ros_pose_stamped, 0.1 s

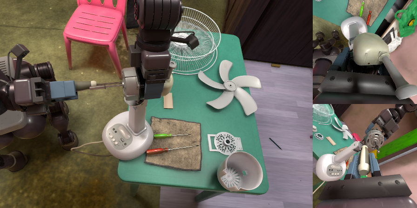R 469 341 1026, 22 97 -5, 42 -5 91, 25. L 532 515 1053, 20 -12 -97, 96 -20 22, 74. Camera 788 368 1447, -42 30 -86, 43 90 10
right_pose: {position: {x: 0.4687, y: 0.3409, z: 1.0258}, orientation: {x: -0.231, y: -0.686, z: -0.686, w: 0.072}}
right_gripper: {position: 0.0249}
left_pose: {position: {x: 0.5318, y: 0.5152, z: 1.0535}, orientation: {x: 0.774, y: 0.623, z: 0.040, w: 0.108}}
left_gripper: {position: 0.0744}

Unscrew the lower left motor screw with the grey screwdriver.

right_pose: {position: {x: 0.4709, y: 0.3443, z: 1.0316}, orientation: {x: -0.040, y: -0.717, z: -0.686, w: -0.117}}
right_gripper: {position: 0.0000}
left_pose: {position: {x: 0.5307, y: 0.5103, z: 1.0554}, orientation: {x: 0.769, y: 0.628, z: 0.028, w: 0.113}}
left_gripper: {position: 0.0650}
